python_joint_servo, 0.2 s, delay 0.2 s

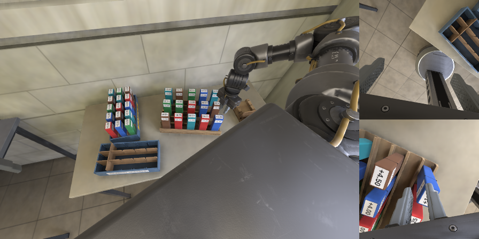R joints 92 77 -121 117 -63 -12 -143, 343 -490 1018, 0 0 -100, -100 0 0, 22. L joints 127 48 -122 126 -73 18 164, 430 330 1237, 0 0 -100, 0 -100 0, 110. Torso joints 937. Base. Head -35 57. Camera 107 -40 1619, 44 -31 -84, -57 -82 0
right.servo_j([1.602, 1.342, -2.107, 2.040, -1.107, -0.212, -2.499])
right.gripper.move(0.022)
left.servo_j([2.223, 0.834, -2.138, 2.198, -1.274, 0.308, 2.858])
left.gripper.move(0.110)
torso.move(0.937)
base.move(0.000, 0.000, 0.000)
head.move(-0.605, 1.001)

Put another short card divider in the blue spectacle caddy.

right.servo_j([1.552, 1.548, -2.081, 1.784, -1.051, -0.110, -2.722])
